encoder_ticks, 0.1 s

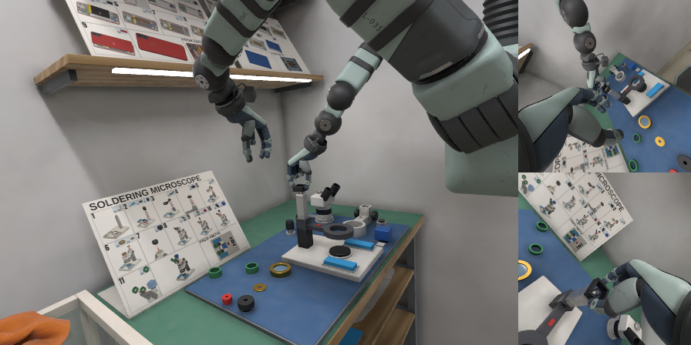R joints 140 -7 37 110 34 4 18, 508 -21 219, 0 -1 -100, 100 1 0, 18, tips 13 18 104, 13 60 105, 5 37 53, -9 36 47. L joints 154 34 17 100 1 -56 -86, 471 194 344, 0 0 -100, -8 100 0, 42, tips 13 -12 104, 20 -67 105, 5 -67 105, -8 -34 55. Torso joints 779. Base. Camera 41 677 420, 65 -74 -18, -76 -65 -11
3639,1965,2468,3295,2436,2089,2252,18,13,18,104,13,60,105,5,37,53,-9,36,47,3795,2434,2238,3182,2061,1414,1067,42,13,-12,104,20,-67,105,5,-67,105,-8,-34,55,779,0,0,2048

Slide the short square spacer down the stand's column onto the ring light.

3640,1967,2467,3297,2435,2089,2250,2,14,33,101,15,46,102,5,37,53,-9,36,47,3795,2434,2238,3183,2061,1414,1067,43,13,-12,104,20,-67,105,5,-67,105,-8,-34,54,779,0,0,2048
